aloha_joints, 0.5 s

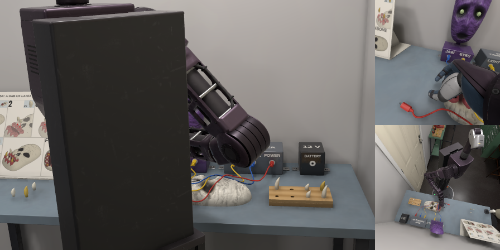R joints -47 20 12 129 0 -39 78, 279 -277 880, 42 34 -84, 63 -78 0, 15, tips 12 20 104, 13 58 105, 6 37 63, -8 34 55, -18 33 50. Torso joints 786. Base. Camera -813 347 1390, 79 -55 -28, -58 -81 -5
[-0.814, 0.345, 0.205, 2.248, -0.002, -0.687, 1.353, 0.18, 0.012, 0.020, 0.104, 0.013, 0.058, 0.105, 0.006, 0.037, 0.063, -0.008, 0.034, 0.055, -0.018, 0.033, 0.050, 0.786, 0.000, 0.000, 0.000]

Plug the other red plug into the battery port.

[-0.766, 0.300, 0.155, 2.172, -0.049, -0.643, 1.329, 0.18, 0.013, 0.020, 0.105, 0.013, 0.058, 0.105, 0.005, 0.037, 0.063, -0.008, 0.034, 0.055, -0.018, 0.033, 0.050, 0.786, 0.000, 0.000, 0.001]
